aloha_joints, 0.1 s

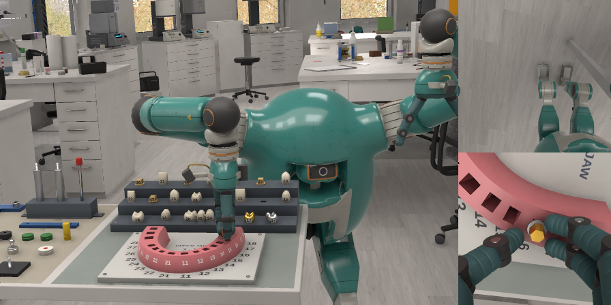R joints 132 69 -86 78 106 -96 -144, 604 -255 64, 0 -1 -100, -100 -4 0, 17, tips 0 -18 146, 12 16 147, -12 16 147. L joints 140 70 -67 89 -66 115 -32, 499 199 208, 0 0 -100, 0 -100 0, 126, tips 0 75 145, 12 -74 147, -12 -74 147. Torso joints 314. Base. Camera 1867 -270 510, -97 2 -22, 3 100 -4
[2.442, 1.216, -1.169, 1.557, -1.155, 2.014, -0.557, 1.00, 0.000, 0.075, 0.145, 0.012, -0.074, 0.147, -0.012, -0.074, 0.147, 2.300, 1.202, -1.496, 1.356, 1.847, -1.668, -2.520, 0.13, 0.000, -0.018, 0.146, 0.012, 0.016, 0.147, -0.012, 0.016, 0.147, 0.314, 0.000, 0.000, 0.000]

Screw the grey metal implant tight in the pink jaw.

[2.442, 1.216, -1.170, 1.557, -1.155, 2.014, -0.557, 1.00, 0.000, 0.075, 0.145, 0.012, -0.074, 0.147, -0.012, -0.074, 0.147, 2.300, 1.201, -1.496, 1.356, 1.847, -1.667, -2.516, 0.08, 0.000, -0.013, 0.146, 0.012, 0.011, 0.147, -0.012, 0.011, 0.147, 0.314, 0.000, 0.000, 0.000]
